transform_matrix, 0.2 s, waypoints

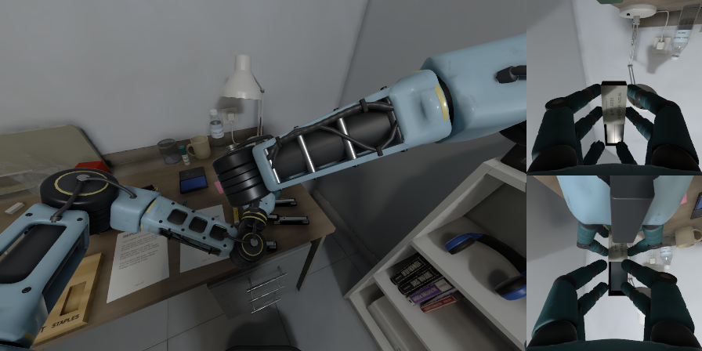R 500 -7 260, 83 -15 -54, 18 98 -1, 18, tips 18 -17 131, 19 17 131, -19 17 131, -19 -17 131. L 530 -5 194, 98 -18 9, 18 98 1, 29, tips 19 22 131, 19 -23 131, -19 -23 131, -19 22 131. Base. Head 0 42. Camera 137 0 543, 74 0 -67, 0 -100 0
right matrix: -0.534 0.178 0.827 0.500 0.092 0.984 -0.153 -0.007 -0.841 -0.006 -0.541 0.260; gripper: 0.018; thumb: 0.018 -0.017 0.131; index: 0.019 0.017 0.131; middle: -0.019 0.017 0.131; ring: -0.019 -0.017 0.131
left matrix: 0.086 0.179 0.980 0.530 -0.007 0.984 -0.179 -0.005 -0.996 0.009 0.085 0.194; gripper: 0.029; thumb: 0.019 0.022 0.131; index: 0.019 -0.023 0.131; middle: -0.019 -0.023 0.131; ring: -0.019 0.022 0.131
base: 0.000 0.000 0.000
head: 0.001 0.732

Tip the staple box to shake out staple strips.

right matrix: -0.459 0.179 0.870 0.500 0.077 0.984 -0.161 -0.006 -0.885 -0.007 -0.465 0.259; thumb: 0.018 -0.018 0.131
left matrix: 0.171 0.178 0.969 0.537 -0.016 0.984 -0.178 -0.007 -0.985 0.015 0.171 0.195; gripper: 0.014; thumb: 0.019 0.016 0.129; index: 0.019 -0.014 0.128; middle: -0.019 -0.014 0.129; ring: -0.019 0.015 0.128
head: 0.002 0.732
